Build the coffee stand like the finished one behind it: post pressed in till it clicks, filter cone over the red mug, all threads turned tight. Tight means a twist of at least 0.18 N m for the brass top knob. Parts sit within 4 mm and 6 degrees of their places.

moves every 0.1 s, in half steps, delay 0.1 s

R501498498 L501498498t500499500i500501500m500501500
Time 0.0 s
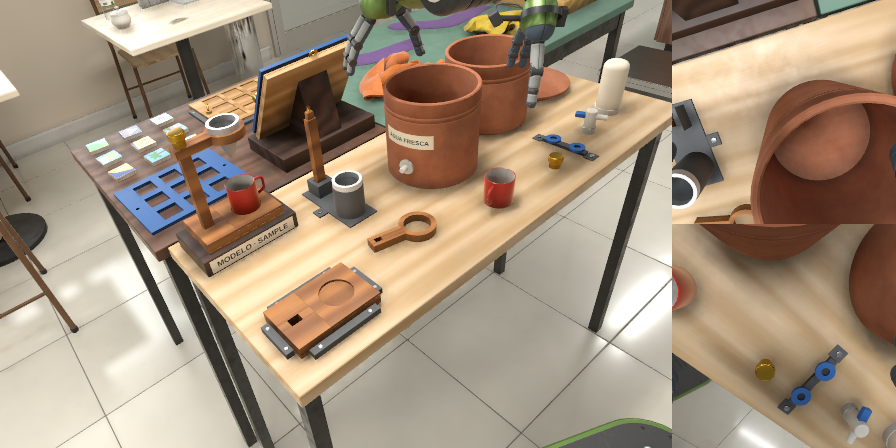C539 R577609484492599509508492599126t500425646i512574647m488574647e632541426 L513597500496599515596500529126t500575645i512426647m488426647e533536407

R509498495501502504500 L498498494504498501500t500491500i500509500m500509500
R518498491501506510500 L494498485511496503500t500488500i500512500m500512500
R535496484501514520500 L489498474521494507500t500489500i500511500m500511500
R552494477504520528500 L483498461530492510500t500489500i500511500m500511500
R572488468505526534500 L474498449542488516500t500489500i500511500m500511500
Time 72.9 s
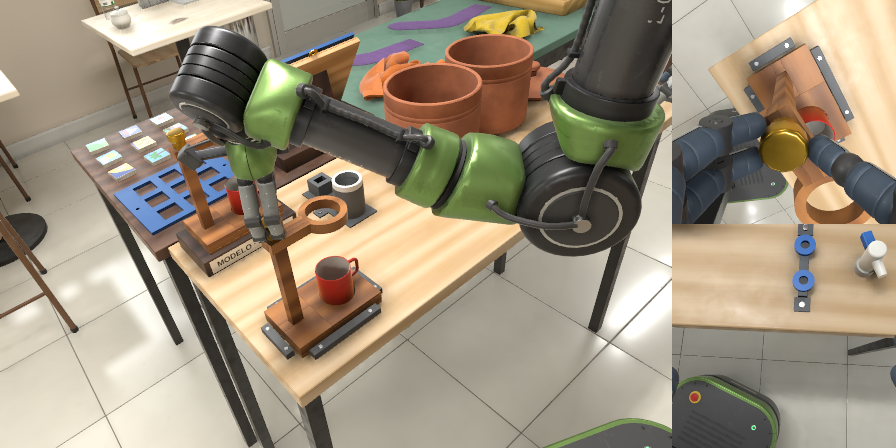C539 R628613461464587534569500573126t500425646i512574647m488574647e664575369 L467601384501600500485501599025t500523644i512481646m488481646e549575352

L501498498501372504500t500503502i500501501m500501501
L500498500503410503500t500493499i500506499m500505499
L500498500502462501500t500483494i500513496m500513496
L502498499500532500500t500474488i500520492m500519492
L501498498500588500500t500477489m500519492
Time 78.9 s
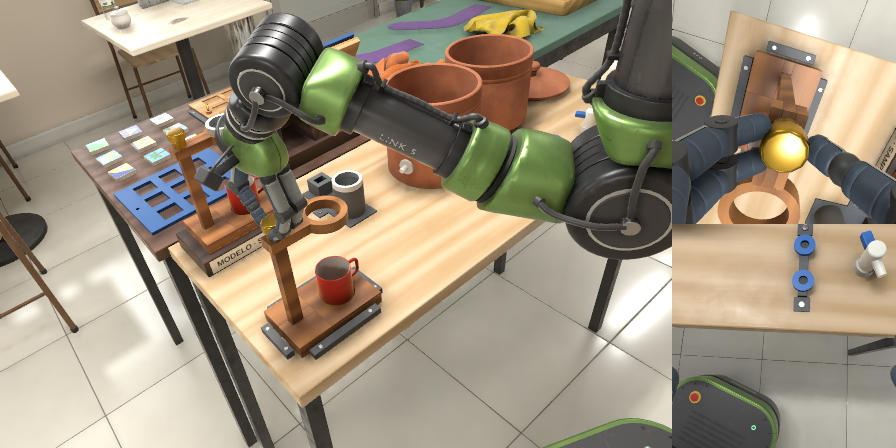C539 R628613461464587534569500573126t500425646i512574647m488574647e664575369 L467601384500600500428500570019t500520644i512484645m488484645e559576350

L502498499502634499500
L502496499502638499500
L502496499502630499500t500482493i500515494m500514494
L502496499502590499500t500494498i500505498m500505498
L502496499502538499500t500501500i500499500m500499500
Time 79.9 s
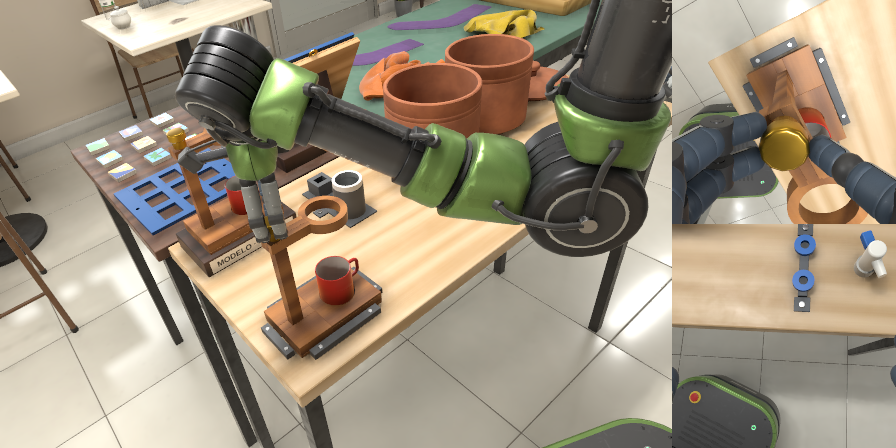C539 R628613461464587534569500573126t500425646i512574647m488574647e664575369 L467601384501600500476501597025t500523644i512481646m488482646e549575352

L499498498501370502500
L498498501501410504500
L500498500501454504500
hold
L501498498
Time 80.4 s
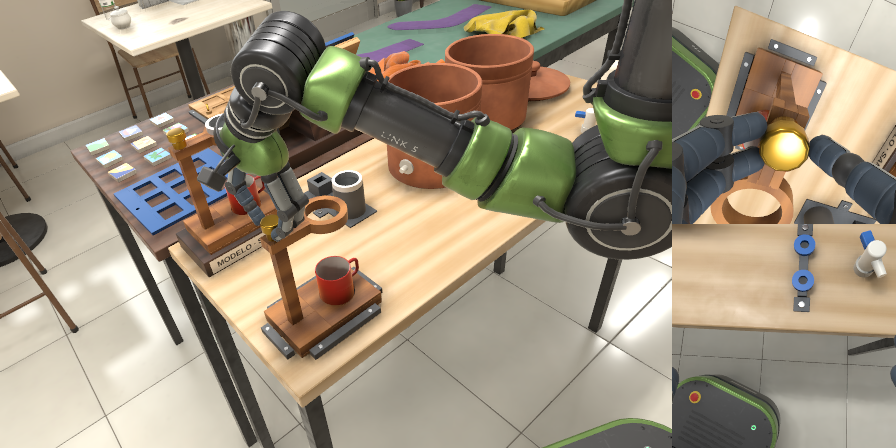C539 R628613461464587534569500573126t500425646i512574647m488574647e664575369 L467601384500600500419500558025t500523644i512481646m488482646e559576350

hold
Lt500499502i500501501m500501501
hold
L501498498500508500500t500498501
L501500498500548500500t500496499i500503499m500503499
L502500499499592498500t500486494i500511496m500510496
L502500499500622500500t500477490i500518493m500517493
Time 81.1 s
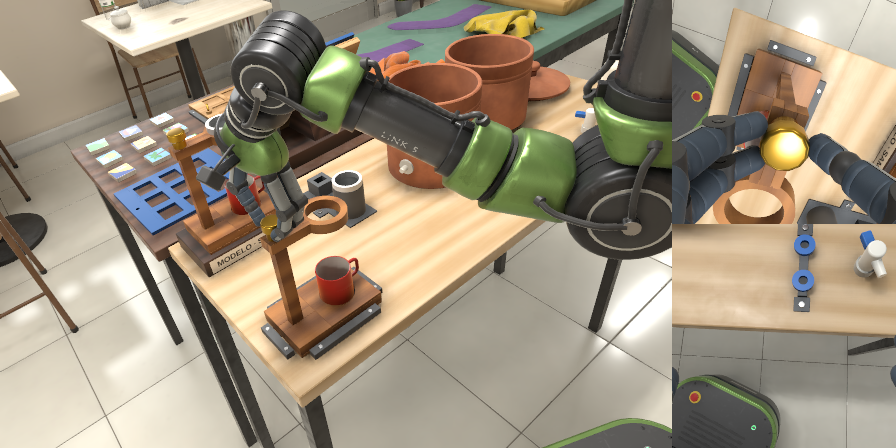C539 R628613461464587534569500573126t500425646i512574647m488574647e664575369 L467601384500600500424500565023t500522646i512482647m488482646e558576350

L502498499502634499500t500477489i500518492m500518493
L502498499502636499500t500477490i500519492m500518493
L502496499502630499500t500482493i500515495m500514495
L502496499502590499500t500494498i500505498m500505498
L502496499502538499500t500501500i500499500m500499500
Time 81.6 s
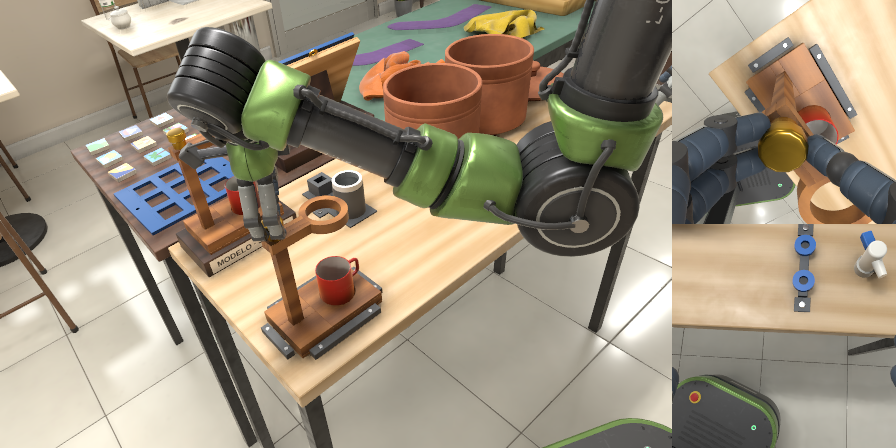C539 R628613461464587534569500573126t500425646i512574647m488574647e664575369 L467601384500600499510501600019t500520644i512483646m488484646e546575353

L501498498502468499500t500502500i500498500m500498500
L501498498500412500500t500502500i500498500m500498500
L503498497500378500500
L504498499501366502500
L502498499501364502500
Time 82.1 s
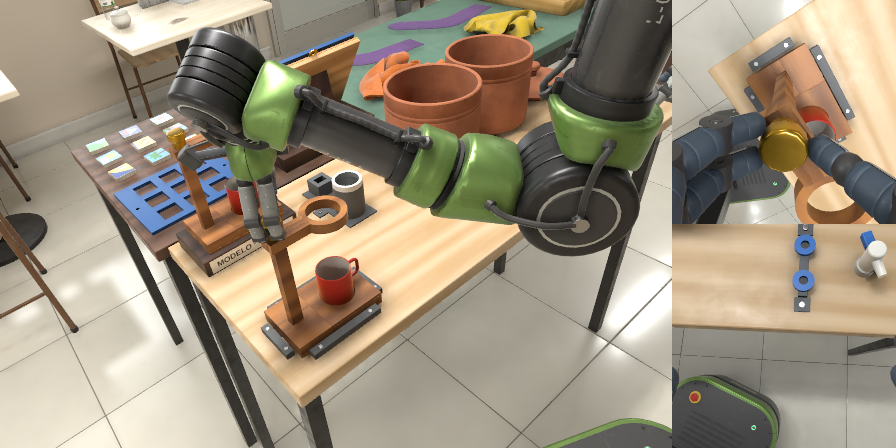C539 R628613461464587534569500573126t500425646i512574647m488574647e664575369 L467601384501600500486501599025t500523644i512480646m488481646e549575352

L499498498501372504500t500502501i500502500m500502501
L499498498501410504500t500492498i500507498m500506498
L499498498501462502500t500482493i500514495m500514495
L502498499500532500500t500474488i500520492m500519492
L502498499500588500500t500476490
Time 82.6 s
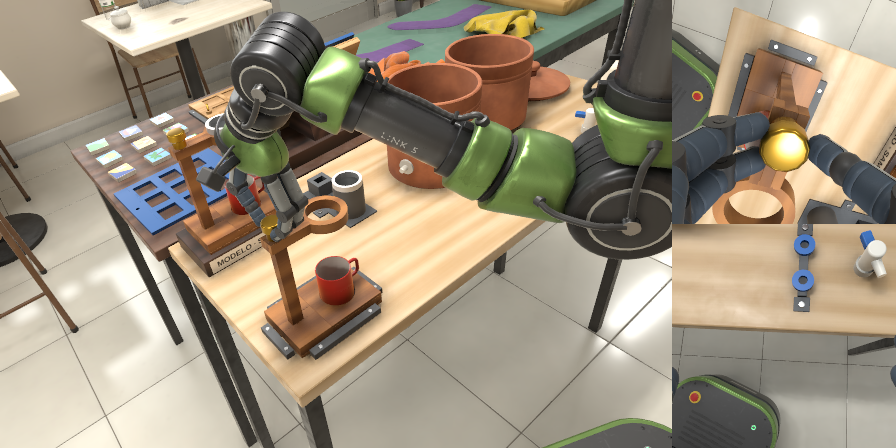C539 R628613461464587534569500573126t500425646i512574647m488574647e664575369 L467601384500600500420500560021t500521644i512483646m488483645e559576350

L502498499500622500500t500477490m500518493
L502498499502634499500
L502496499502638499500
L501496498502630499500t500483493i500515494m500513495
L501496498502590499500t500494498i500505498m500505498
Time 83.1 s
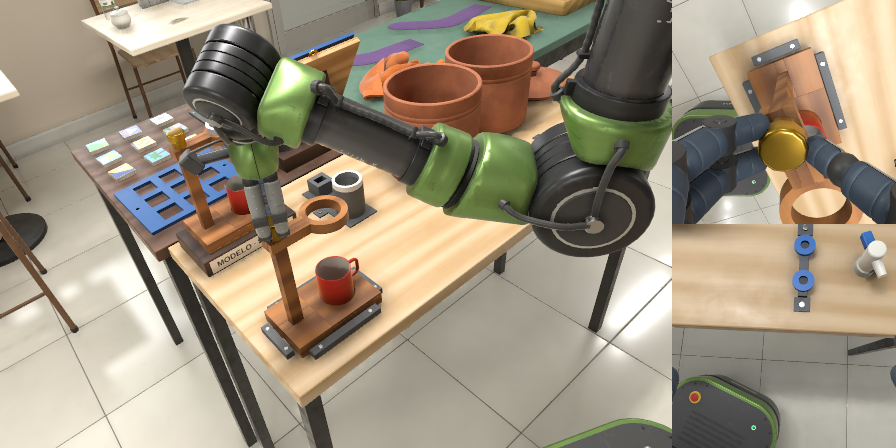C539 R628613461464587534569500573126t500425646i512574647m488574647e664575369 L467601384500600499479501598019t500520643i512483645m488484645e549575352

L502496499502538499500t500501500i500499500m500499500
L502498499502468499500t500501500i500498500m500498500
L501498498500412500500m500499500
L503498497500378500500
L502498499501366502500
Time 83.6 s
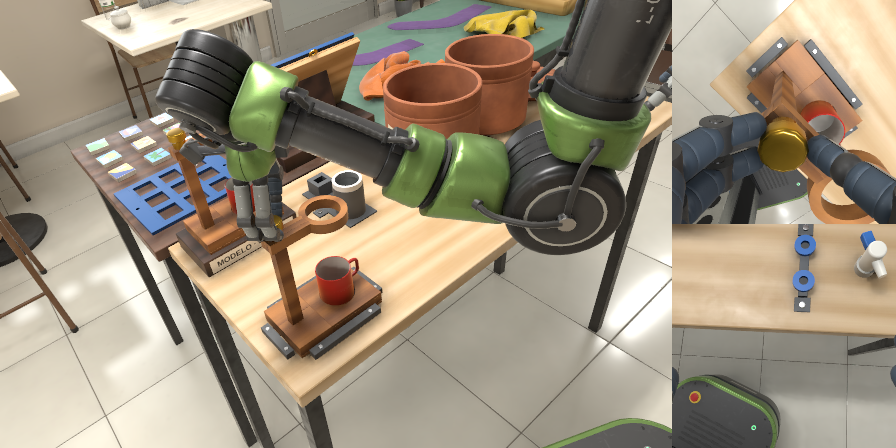C539 R628613461464587534569500573126t500425646i512574647m488574647e664575369 L467601384500600500515500599024t500522644i512481646m488481646e546575353

L502498499501364502500
L499498498501372504500t500504502i500502501m500501501
L499498498501410504500t500494499i500505499m500505499
L499498498501462504500t500483494i500513496m500512496
L502498499501532502500t500474488i500519492m500519492
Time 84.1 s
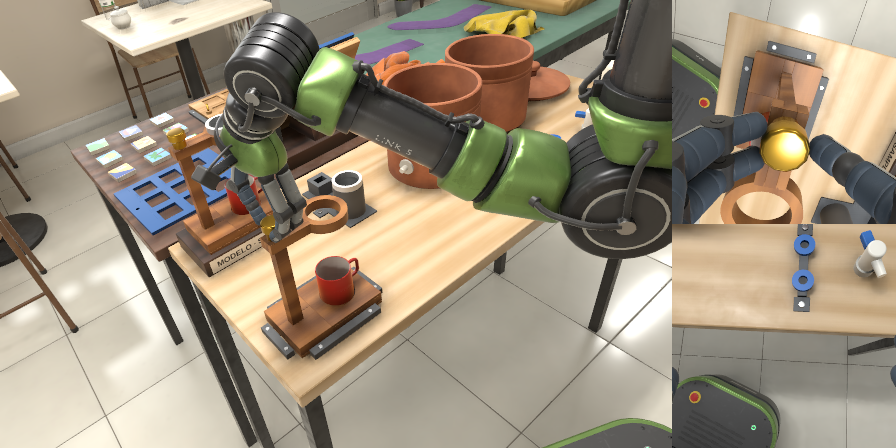C539 R628613461464587534569500573126t500425646i512574647m488574647e664575369 L467601384500600500422501563024t500523645i512482646m488482646e558576350

L502498499500588500500t500477489
L502498499500622500500t500477490i500519492m500519492
L502498499502634499500
L502498499502638499500
L502496499502630499500t500483494i500515495m500515495
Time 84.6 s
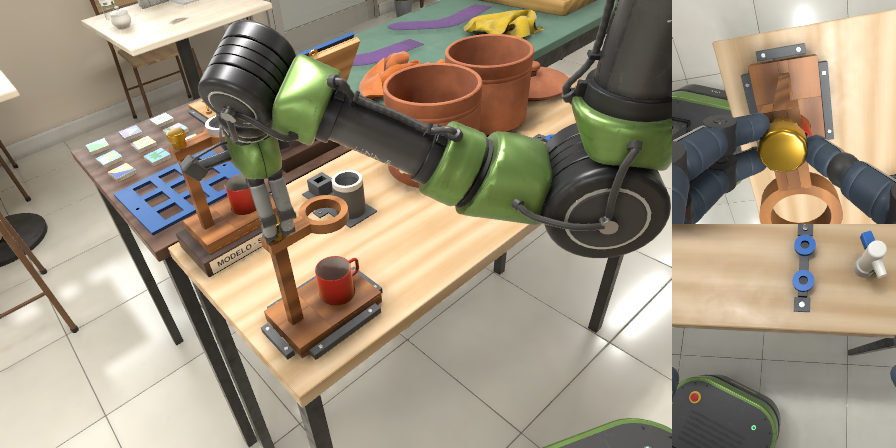C539 R628613461464587534569500573126t500425646i512574647m488574647e664575369 L467601384500600499459501591019t500519643i512483645m488484645e552576352

L502496499502592499500t500494498i500505498m500505498
L502498499502538499500t500501500i500499500m500499500
L503498497502468499500t500501500i500498500m500498500
L503498497500412500500
L503498497500378500500
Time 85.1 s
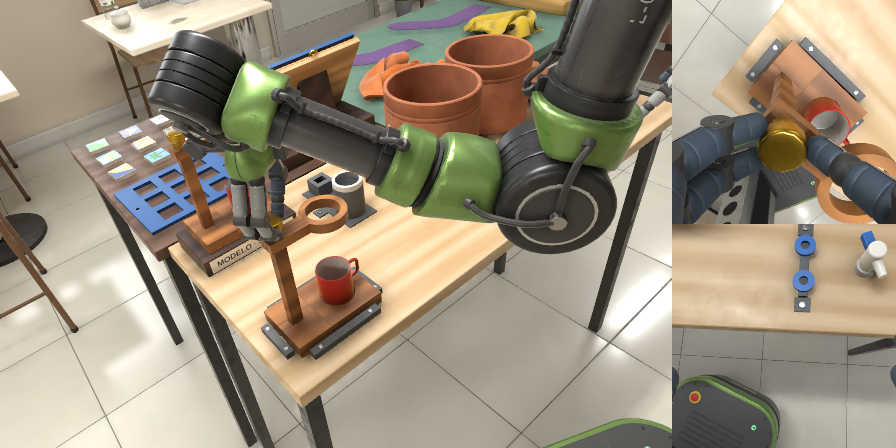C539 R628613461464587534569500573126t500425646i512574647m488574647e664575369 L467601384500600500522500598023t500521644i512481646m488481646e544575353

L501498498501366502500i500501500
L501498498501364502500
L499498498501372502500t500503502i500498501m500501501
L499498498501410504500t500493499i500505499m500505499
L499498498501462504500t500483494i500513496m500513496
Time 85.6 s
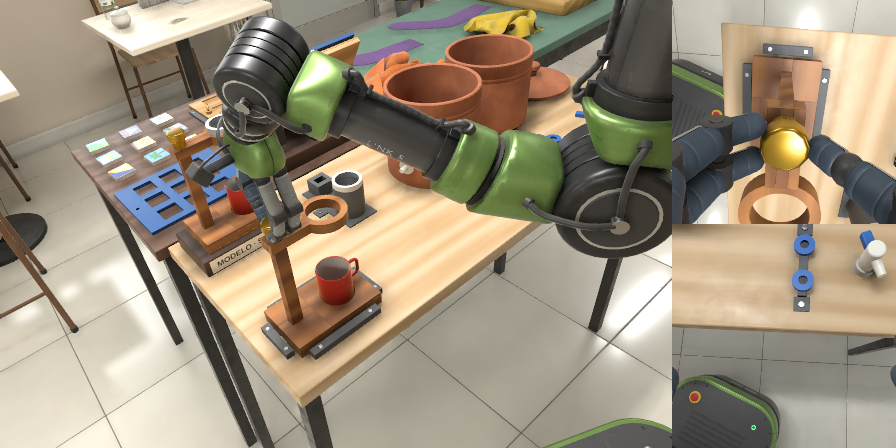C539 R628613461464587534569500573126t500425646i512574647m488574647e664575369 L467601384501600499432501573025t500523644i512481646m488481646e557576351

L502498499501532502500t500474488i500520492m500519492
L501498498500588500500
L502498499500622500500i500520492m500519492
L502498499502634499500t500477490
L502498499502636499500
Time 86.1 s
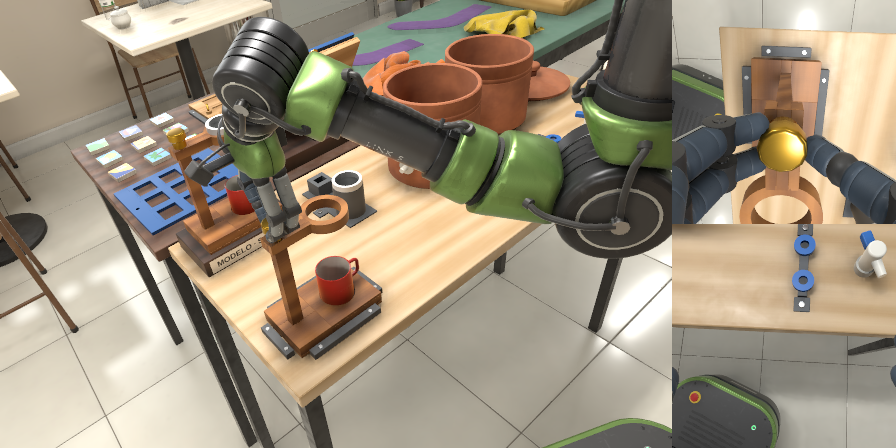C539 R628613461464587534569500573126t500425646i512574647m488574647e664575369 L467602384500600499451501587019t500519643i512483646m488484645e555576351

L501496498502630499500
L502496499502592499500
L502496499502548499500
hold
hold
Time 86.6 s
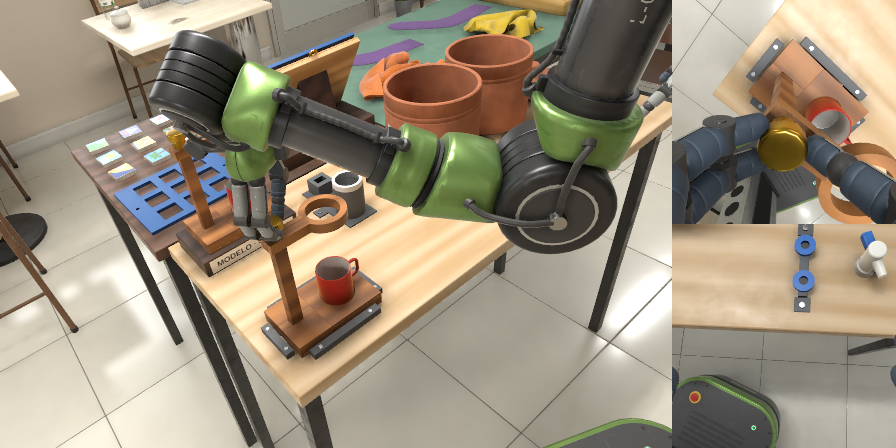C539 R628613461464587534569500573126t500425646i512574647m488574647e664575369 L467602384500600500529500596019t500519644i512483646m488484645e543574353

hold
hold
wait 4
Lt500488496i500510497m500510497
L502494499502492499500t500499500i500501500m500501500
L502496499502452499500t500501500i500499500m500499500
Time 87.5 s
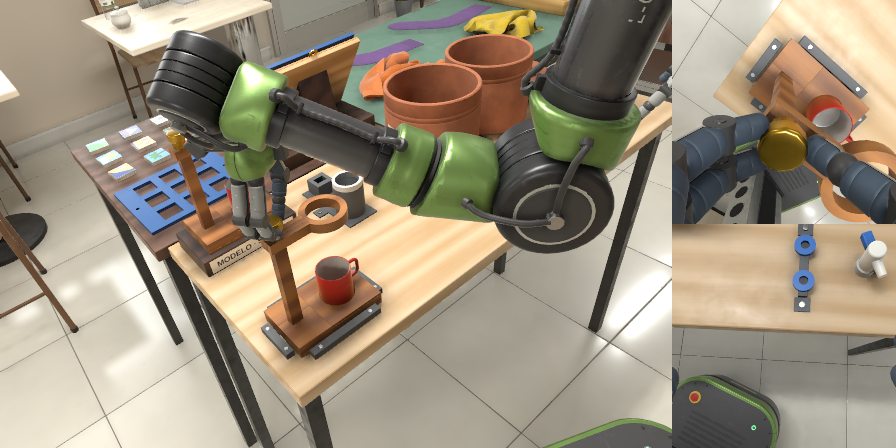C539 R628613461464587534569500573126t500425646i512574647m488574647e664575369 L467602384500600500530500595019t500520644i512483646m488484645e542574353

L501496498500408500500t500502500i500498500m500498500
L503498497500378500500
L504498499501366502500
L502498499501364502500t500499499
L501498498501372502500t500502501i500502501m500501501
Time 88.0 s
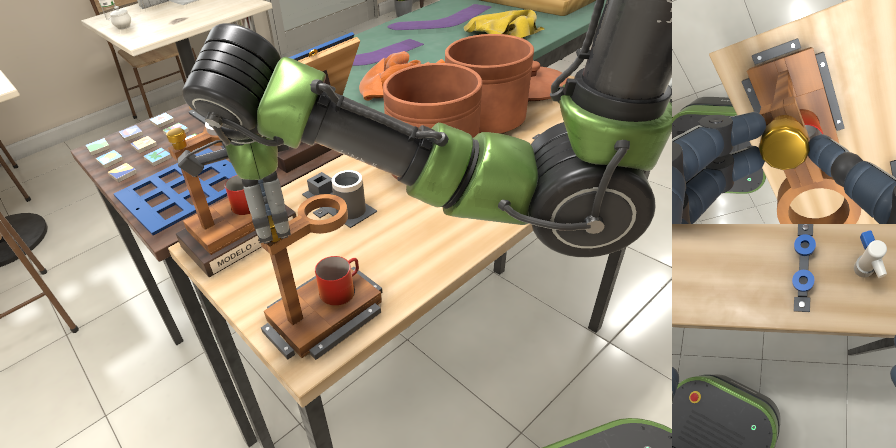C539 R628613461464587534569500573126t500425646i512574647m488574647e664575369 L467601384501600500466501594025t500523644i512480646m488481646e552576352

L499498498501412504500t500493498i500506498m500506498
L499498498501462504500t500482494i500514495m500514495
L502498499501532502500t500474489i500519492m500519492
L501498498500582500500
L501498498500594500500i500520492m500518493
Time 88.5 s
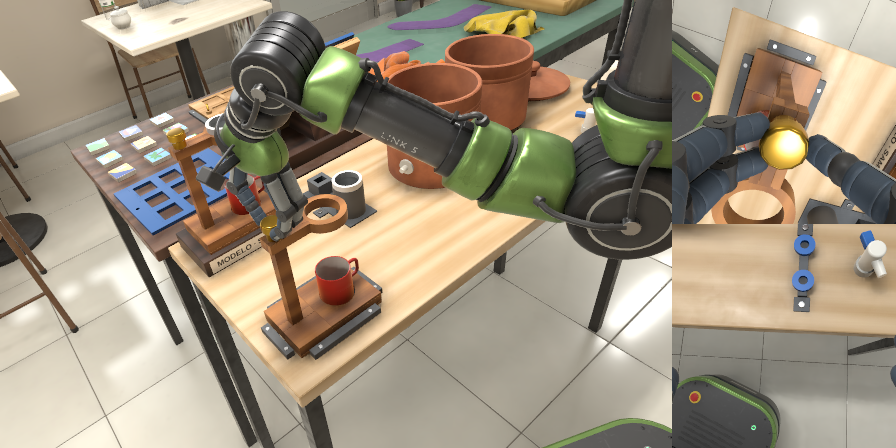C539 R628613461464587534569500573126t500425646i512574647m488574647e664575369 L467601384500600500424500565019t500520644i512483646m488485645e558576350

L501498498502580499500t500482493i500516494m500514495
L502498499502564499500
L502498499502558499500t500479491i500518493m500516494
L502498499500556500500t500480492i500517493m500515494
L501498498500554500500t500485494i500514495m500512496
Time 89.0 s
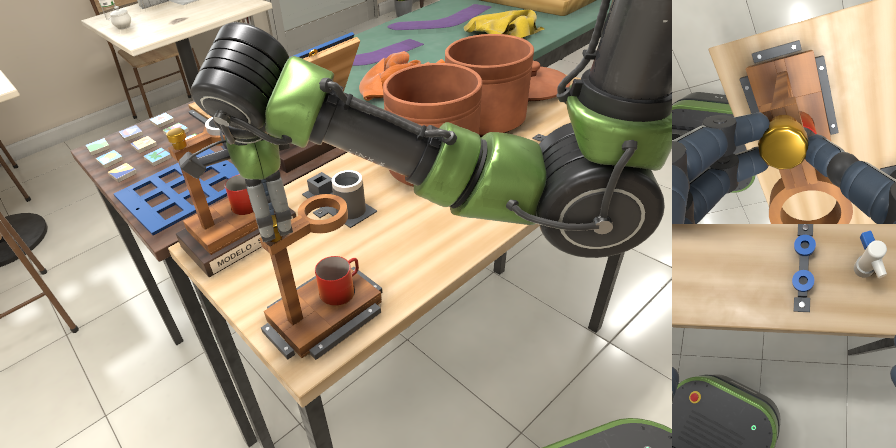C539 R628613461464587534569500573126t500425646i512574647m488574647e664575369 L467601384500600500473500596019t500520644i512483646m488485645e552576352

L501498498500554500500
L501498498502554499500
L502498499502554499500
L502498499500552500500t500488496i500511497m500509497
L502498499500536500500t500496499i500504499m500503499
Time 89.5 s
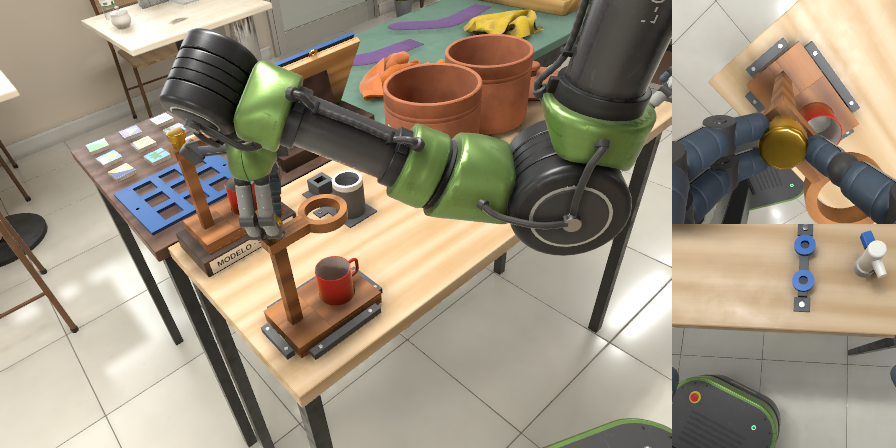C539 R628613461464587534569500573126t500425646i512574647m488574647e664575369 L467601384500600500514500599019t500520644i512483646m488484646e545575353

L502498499500510500500t500501500i500499500m500499500
L502498499500458500500t500502500i500498500m500498500
L503498497500410500500
L503498497500378500500
L503498497502366501500
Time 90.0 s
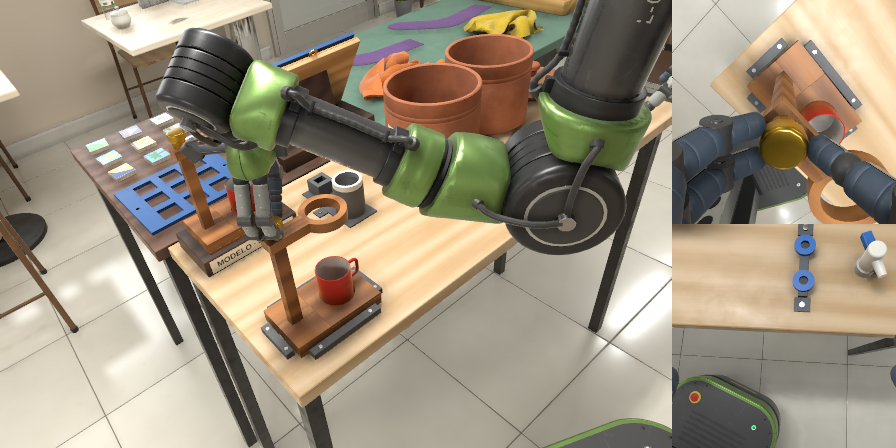C539 R628613461464587534569500573126t500425646i512574647m488574647e664575369 L467601384500600499506501600024t500522644i512480646m488482646e546575353

L501498498501364502500
L499498498501372502500t500503501i500502500m500500501
L500498500501410504500t500493498i500507498m500505498
L500498500503458503500t500482494i500514495m500513495
L502498499501506502500t500474489i500519492m500519492
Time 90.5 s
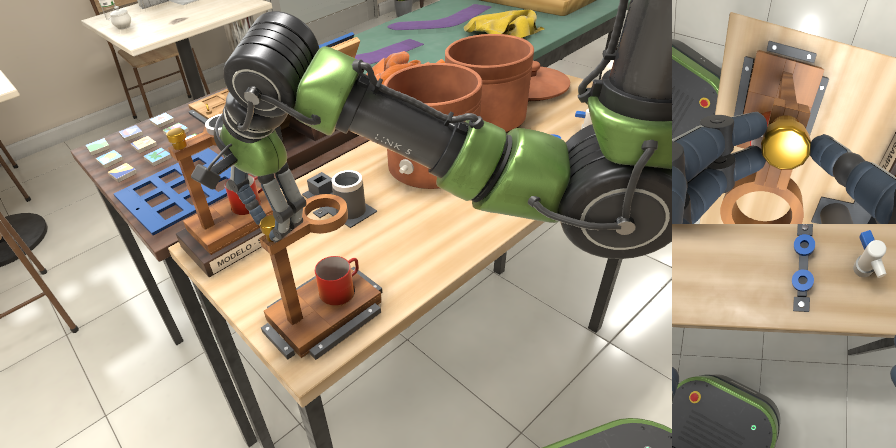C539 R628613461464587534569500573126t500425646i512574647m488574647e664575369 L467601384500600500423501563024t500523644i512482646m488483646e558576351

L501498498500536500500t500477490
L501498498500552500500t500477490i500519492m500518493
L501498498500558500500
L501498498500560500500
L503498497500558500500
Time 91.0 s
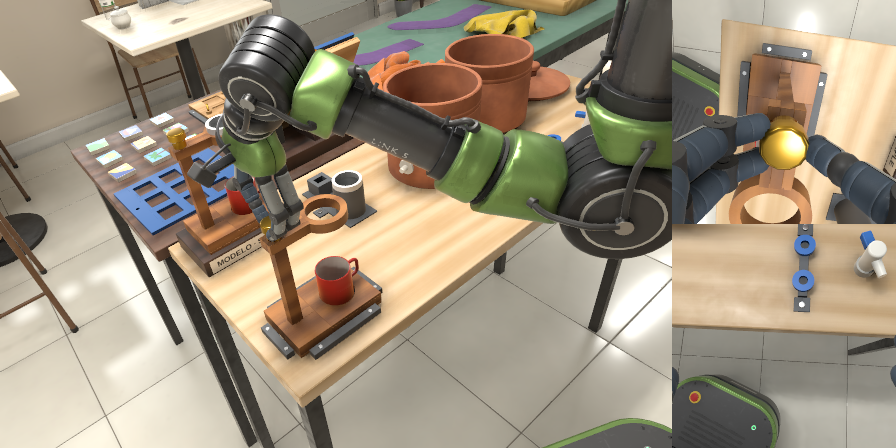C539 R628613461464587534569500573126t500425646i512574647m488574647e664575369 L467601384500600500437500578019t500520644i512483645m488485645e557576351

L502498499502546499500
L502498499502532499500
L502498499502524499500
L503498497500520500500
L501498498500496500500
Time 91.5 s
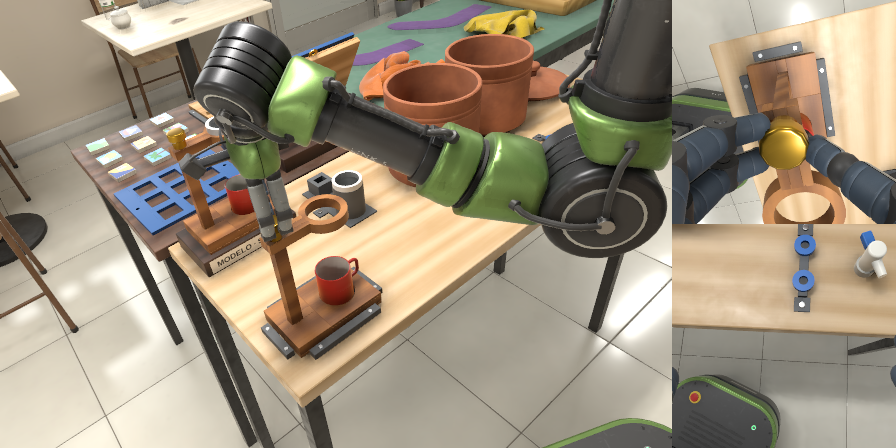C539 R628613461464587534569500573126t500425646i512574647m488574647e664575369 L467601384500600500464500593019t500520644i512483645m488485645e553576352

hold
hold
hold
hold
Lt500484494i500514495m500513496
L502498499500496500500t500495499i500504499m500504499
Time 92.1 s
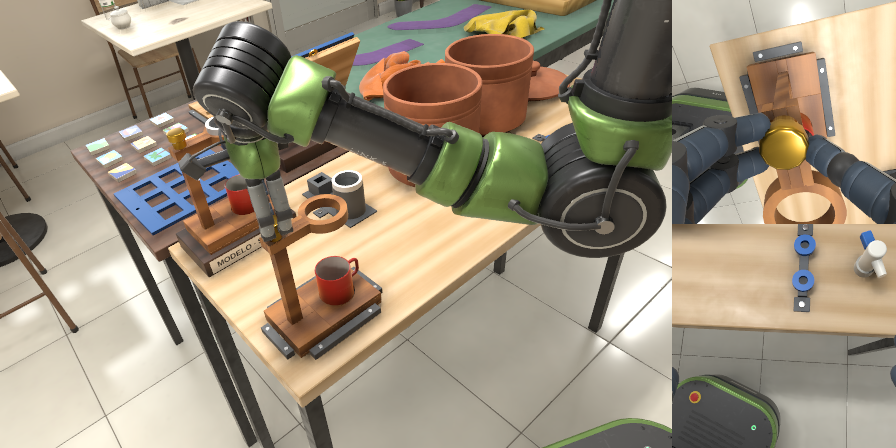C539 R628613461464587534569500573126t500425646i512574647m488574647e664575369 L467601384500600500464500593019t500520644i512483645m488485645e553576352

L502498499500476500500t500501500i500499500m500499500
L502498499501458502500t500498500i500502500m500502500
L501500498501462502500t500483493i500514495m500514495
L503500497t500470485i500524489m500525489
Lt500466481i500527487m500528486
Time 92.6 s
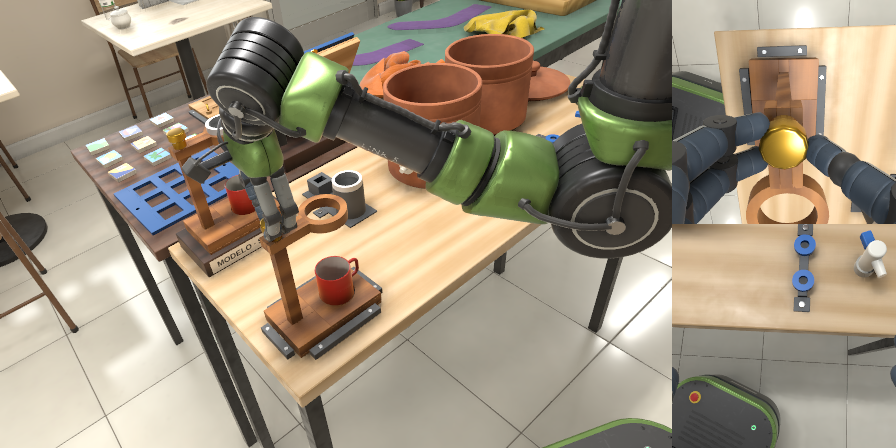C539 R628613461464587534569500573126t500425646i512574647m488574647e664575369 L467601384500600500447500585019t500520644i512483646m488484646e555576351

L501498498500502500500m500527487
L502498499500518500500
L502498499500534500500t500468483
L502498499502544499500
L501498498502548499500
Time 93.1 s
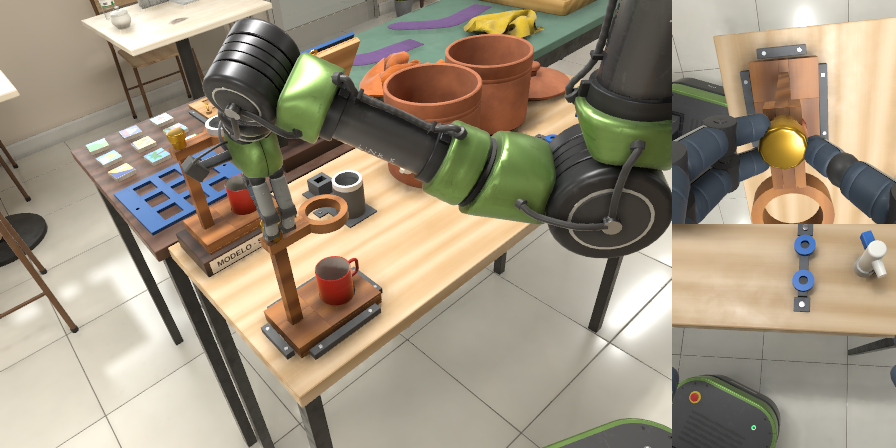C539 R628613461464587534569500573126t500425646i512574647m488574647e664575369 L467601384500600499456500590018t500519643i512483645m488485645e554576351

L501498498502550499500
L501498498500548500500
L502498499500534500500
hold
hold
